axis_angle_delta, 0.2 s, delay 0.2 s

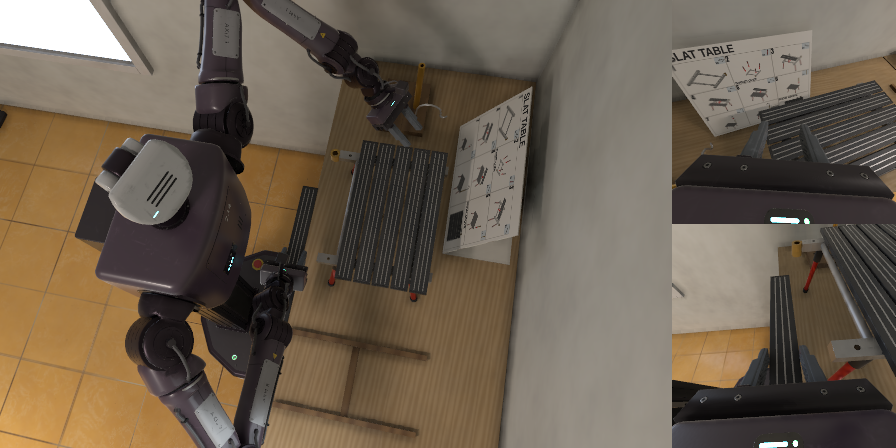R 202 77 174, 0 76 -65, 100 0 0, 43. L 453 400 318, 65 -28 -71, -39 -92 1, 45. Base. Camera 472 -256 1541, -12 30 -95, 98 20 -6

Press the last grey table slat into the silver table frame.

right position: 2.8 7.5 4.8; rotation: 0.84 -0.36 0.40 0.1; gripper: 3.3
left position: 0.0 0.0 0.0
base: 0.0 0.0 0.0
